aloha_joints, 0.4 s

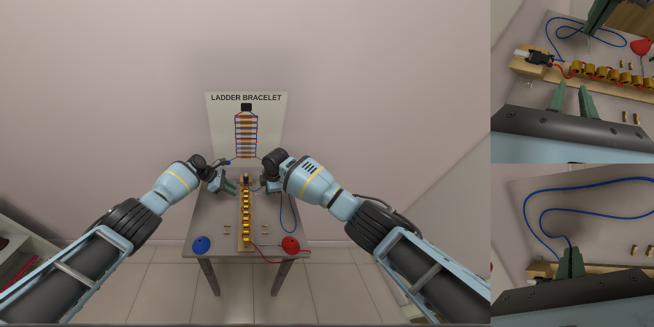R joints 75 11 -62 61 48 -84 123, 606 -101 67, 18 1 -98, -97 -15 -18, 3. L joints 74 4 -42 27 84 -73 -87, 621 50 56, 0 -71 -70, -100 0 0, 25. Torso joints 488. Base. Head 0 40. Camera 137 0 621, 77 0 -64, 0 -100 0
[1.292, 0.067, -0.735, 0.473, 1.461, -1.271, -1.514, 0.23, 1.303, 0.197, -1.089, 1.069, 0.839, -1.469, 2.151, 0.03, 0.488, 0.000, 0.000, 0.000, 0.000, 0.699]

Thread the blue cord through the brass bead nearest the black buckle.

[1.290, 0.068, -0.736, 0.476, 1.460, -1.271, -1.510, 0.23, 1.304, 0.146, -1.070, 0.998, 0.787, -1.453, 2.292, 0.00, 0.488, 0.000, 0.000, 0.000, 0.000, 0.699]
